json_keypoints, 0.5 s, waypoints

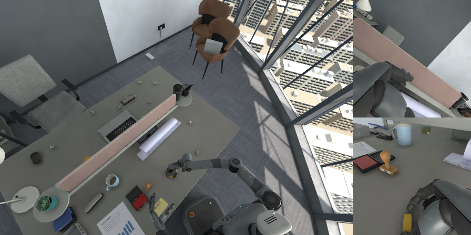R 530 213 25, -50 31 -81, 68 72 -14, 23, tips 17 19 124, 26 74 125, 6 43 75, -13 40 67. L 387 360 389, 61 -76 -24, -78 -63 3, 96, tips 17 13 122, 29 -106 123, 6 -107 125, -18 -107 121. Base. Camera 376 390 1358, 41 -30 -86, -45 -89 10
{"right": {"points": [590.6, 176.3, 121.4, 515.6, 197.7, 27.7, 544.8, 229.0, 21.5], "thumb": [16.9, 18.9, 123.8], "index": [26.0, 74.0, 125.0], "middle": [5.6, 43.5, 74.8], "ring": [-13.1, 40.2, 66.9]}, "left": {"points": [314.6, 451.1, 418.1, 342.5, 323.7, 390.7, 432.5, 396.8, 387.8], "thumb": [16.8, 12.6, 122.0], "index": [29.1, -106.0, 123.5], "middle": [5.6, -106.9, 124.6], "ring": [-18.0, -107.0, 121.0]}, "base": [0.0, 0.0, 0.000]}

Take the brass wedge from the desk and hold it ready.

{"right": {"points": [590.5, 176.4, 118.4, 518.8, 201.1, 23.8, 541.9, 225.9, 19.0], "thumb": [17.0, 25.8, 123.8], "index": [26.0, 69.0, 125.0], "middle": [5.6, 43.2, 74.8], "ring": [-13.1, 40.3, 67.4]}, "left": {"points": [314.6, 451.0, 418.1, 342.4, 323.5, 390.8, 432.4, 396.6, 387.9]}}
